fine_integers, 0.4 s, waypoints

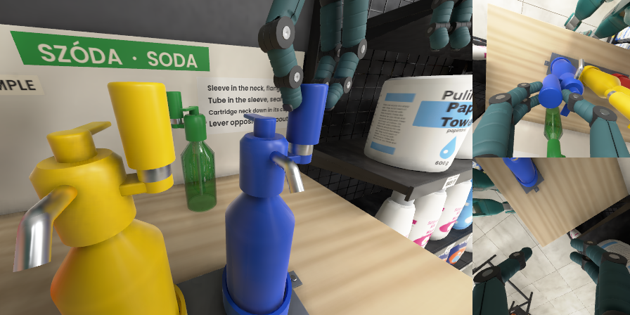R 426 -280 367, 0 1 -100, 98 -18 0, 59, tips 0 -39 145, 12 38 147, -12 37 147. L 383 -75 297, 0 0 -100, -54 84 0, 27, tips 0 23 145, 12 -21 147, -12 -21 146. Base. Camera 200 -1 300, 93 -1 -37, -1 -100 0
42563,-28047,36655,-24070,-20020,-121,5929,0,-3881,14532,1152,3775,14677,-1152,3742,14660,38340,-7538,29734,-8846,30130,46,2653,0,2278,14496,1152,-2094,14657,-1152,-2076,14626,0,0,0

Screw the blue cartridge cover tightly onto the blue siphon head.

42597,-28101,36608,-24015,-20114,8,5970,0,-3878,14538,1152,3725,14659,-1152,3776,14663,38436,-7600,29687,-8798,30141,39,3845,0,3043,14499,1152,-2847,14663,-1152,-2811,14634,38,75,-6
